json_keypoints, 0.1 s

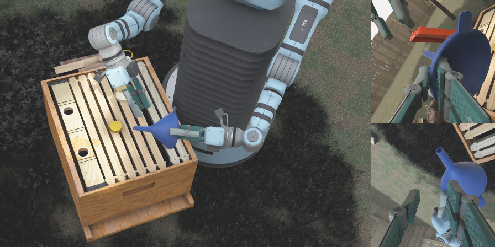R 550 -145 733, 20 60 -77, -94 -10 -32, 36. L 529 -29 653, 22 -96 -16, -62 -1 -79, 9. Camera 1359 176 1909, -57 -12 -82, -37 92 12
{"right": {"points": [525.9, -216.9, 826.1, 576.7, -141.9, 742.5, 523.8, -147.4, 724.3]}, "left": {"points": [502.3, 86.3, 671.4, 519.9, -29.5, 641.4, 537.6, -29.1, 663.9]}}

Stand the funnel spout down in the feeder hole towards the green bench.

{"right": {"points": [515.5, -214.2, 842.8, 582.6, -155.2, 757.8, 529.7, -146.9, 740.5]}, "left": {"points": [517.1, 68.3, 685.4, 537.3, -44.9, 649.6, 553.6, -43.8, 661.2]}}
